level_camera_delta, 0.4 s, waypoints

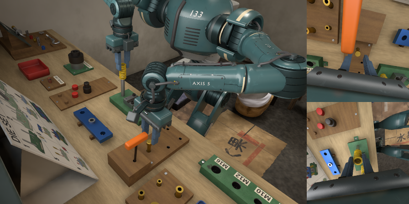R -87 408 746, -1 100 0, 73 1 68, 26. L 25 488 464, 0 100 0, -65 0 76, 34. Base. Camera 573, 4 61 79, 100 -7 0

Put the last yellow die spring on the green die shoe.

R500564500499500499474 L500499500500499500500 B500500500
